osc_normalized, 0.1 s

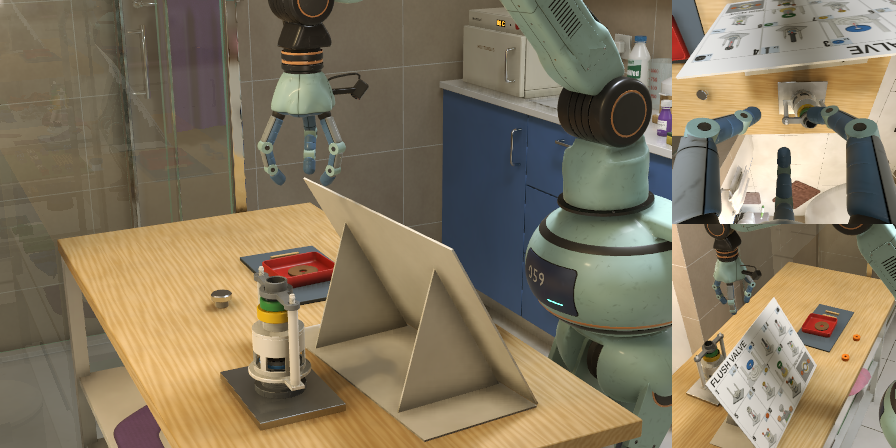R 566 54 314, 1 0 -100, 51 86 0, 60, tips 0 -38 147, 33 19 147, -33 19 147. Base. Camera 1096 1405 695, -37 -88 -30, -92 40 -2

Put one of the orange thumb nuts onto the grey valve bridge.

[-0.140, -0.120, 0.019, 0.000, 0.000, 0.000, 0.15, 0.000, 0.000, 0.000, 0.000, 0.000, 0.000, 0.000, 0.000, 0.000, 0.000, 0.000, 0.000]
